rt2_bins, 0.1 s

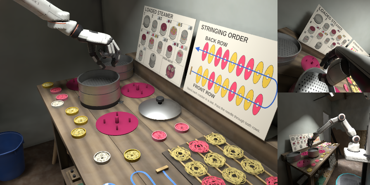R 762 81 170, 19 -15 -97, 85 -47 24, 27, tips 21 42 176, 34 91 178, 9 91 178, -14 57 94, -30 55 84. Base. Camera 97 -898 613, 59 67 -45, 75 -66 -1

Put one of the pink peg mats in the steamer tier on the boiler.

0 144 121 124 131 133 132 205 128 128 128 128 128 128 128 128 128 128 128 128 128 128 128 128 128 128
